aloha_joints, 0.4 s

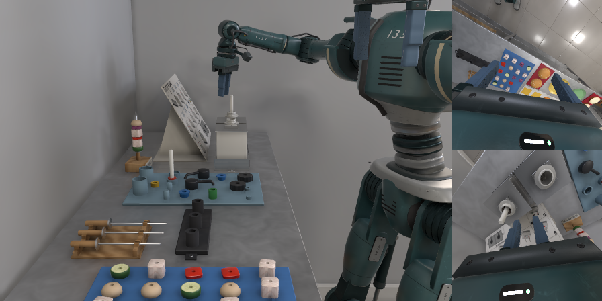R joints 129 97 -115 100 -96 100 -137, 346 -556 1111, 8 -6 -100, 66 76 0, 26. L joints 149 67 -116 106 119 -112 39, 351 347 1294, 0 0 -100, 0 100 0, 110. Torso joints 492. Base. Camera 763 942 1341, -26 -93 -27, -96 27 0
[2.606, 1.172, -2.030, 1.846, 2.083, -1.954, 0.687, 1.00, 2.250, 1.700, -2.014, 1.741, -1.680, 1.740, -2.385, 0.23, 0.492, 0.000, 0.000, 0.000]

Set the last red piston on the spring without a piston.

[2.606, 1.172, -2.030, 1.846, 2.082, -1.954, 0.686, 1.00, 2.111, 1.411, -2.089, 1.698, -1.538, 1.535, -2.160, 0.23, 0.492, 0.000, 0.000, 0.000]
